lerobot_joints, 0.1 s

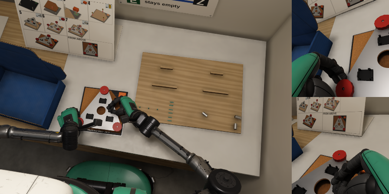R joints 41 58 -80 108 45 -9 70, 406 -55 49, -10 74 -66, 99 15 1, 0, tips 15 41 124, 23 50 125, 6 48 122, -10 41 60, -22 41 55. L joints 50 33 -89 122 16 -107 116, 337 69 50, 0 -1 -100, -85 -52 0, 35, tips 14 -20 125, 24 -69 126, 6 -70 125, -10 -40 66, -21 -39 60. Torso joints 365. Base. Camera 124 -239 1146, 30 4 -95, 12 -99 0
{"right_j1.pos": 41.1, "right_j2.pos": 58.3, "right_j3.pos": -79.6, "right_j4.pos": 108.2, "right_j5.pos": 45.4, "right_j6.pos": -9.3, "right_j7.pos": 70.2, "right_grip.pos": 0, "right_thumb_x.pos": 15.4, "right_thumb_y.pos": 40.6, "right_thumb_z.pos": 123.9, "right_index_x.pos": 23.4, "right_index_y.pos": 50.1, "right_index_z.pos": 125.2, "right_middle_x.pos": 5.8, "right_middle_y.pos": 47.7, "right_middle_z.pos": 121.8, "right_ring_x.pos": -10.4, "right_ring_y.pos": 41.4, "right_ring_z.pos": 60.0, "right_little_x.pos": -21.5, "right_little_y.pos": 40.6, "right_little_z.pos": 54.7, "left_j1.pos": 49.8, "left_j2.pos": 33.2, "left_j3.pos": -89.4, "left_j4.pos": 122.1, "left_j5.pos": 15.9, "left_j6.pos": -107.0, "left_j7.pos": 115.5, "left_grip.pos": 36, "left_thumb_x.pos": 14.5, "left_thumb_y.pos": -19.7, "left_thumb_z.pos": 124.5, "left_index_x.pos": 24.2, "left_index_y.pos": -68.8, "left_index_z.pos": 126.0, "left_middle_x.pos": 6.2, "left_middle_y.pos": -69.9, "left_middle_z.pos": 125.3, "left_ring_x.pos": -9.7, "left_ring_y.pos": -40.1, "left_ring_z.pos": 65.7, "left_little_x.pos": -20.9, "left_little_y.pos": -38.7, "left_little_z.pos": 59.8, "t1.pos": 364.9, "forward.pos": 0.0, "left.pos": 0.0, "turn_left.pos": 0.0}

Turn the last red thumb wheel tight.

{"right_j1.pos": 40.7, "right_j2.pos": 57.9, "right_j3.pos": -80.3, "right_j4.pos": 107.1, "right_j5.pos": 45.3, "right_j6.pos": -9.1, "right_j7.pos": 69.9, "right_grip.pos": 0, "right_thumb_x.pos": 15.4, "right_thumb_y.pos": 44.4, "right_thumb_z.pos": 122.7, "right_index_x.pos": 23.6, "right_index_y.pos": 49.0, "right_index_z.pos": 125.2, "right_middle_x.pos": 5.7, "right_middle_y.pos": 50.3, "right_middle_z.pos": 124.4, "right_ring_x.pos": -10.5, "right_ring_y.pos": 41.4, "right_ring_z.pos": 59.8, "right_little_x.pos": -21.1, "right_little_y.pos": 40.6, "right_little_z.pos": 55.0, "left_j1.pos": 50.0, "left_j2.pos": 32.9, "left_j3.pos": -89.4, "left_j4.pos": 121.8, "left_j5.pos": 16.1, "left_j6.pos": -107.2, "left_j7.pos": 115.1, "left_grip.pos": 33, "left_thumb_x.pos": 14.8, "left_thumb_y.pos": -18.5, "left_thumb_z.pos": 124.5, "left_index_x.pos": 24.2, "left_index_y.pos": -66.8, "left_index_z.pos": 125.0, "left_middle_x.pos": 6.2, "left_middle_y.pos": -64.9, "left_middle_z.pos": 125.3, "left_ring_x.pos": -9.7, "left_ring_y.pos": -40.2, "left_ring_z.pos": 65.6, "left_little_x.pos": -20.6, "left_little_y.pos": -38.6, "left_little_z.pos": 59.8, "t1.pos": 364.5, "forward.pos": 0.0, "left.pos": -0.2, "turn_left.pos": 0.0}
